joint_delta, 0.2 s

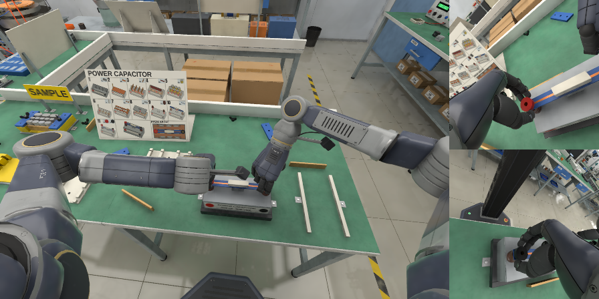R joints 29 83 -96 76 120 -91 -104, 413 -93 133, 0 -1 -100, -87 49 -1, 24, tips 15 26 125, 24 65 125, 7 65 126, -10 40 66, -21 39 60. L joints 35 74 -101 122 34 -93 94, 412 90 132, 0 0 -100, -99 -11 0, 24, tips 15 -25 125, 24 -64 126, 6 -64 126, -10 -40 66, -21 -39 60. Torso joints 593. Base. Head 6 50. Camera 111 8 650, 64 7 -77, 11 -99 0

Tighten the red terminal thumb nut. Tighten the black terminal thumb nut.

R559496500550503585624483t502517495i499492498m499495497r500500498l500501498 L572534474518518652353482t502473492i498510496m499509496r500500497l500500498 B500500500
